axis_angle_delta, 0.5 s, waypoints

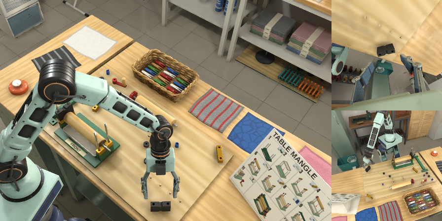R 196 -452 133, -34 -16 -93, 41 -91 1, 92. Base. Camera -270 -619 1253, 58 20 -79, 37 -93 3

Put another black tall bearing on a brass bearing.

position: -0.3 -0.6 -3.9; rotation: -0.33 0.38 -0.86 0.7
base: 0.0 0.0 0.0
